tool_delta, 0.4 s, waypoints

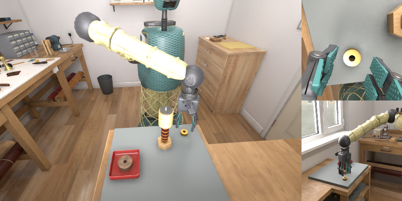R 149 457 478, 1 100 -2, -93 2 36, 54. Camera 549, -1 56 83, 100 2 0

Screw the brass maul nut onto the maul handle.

R500501546500500500500
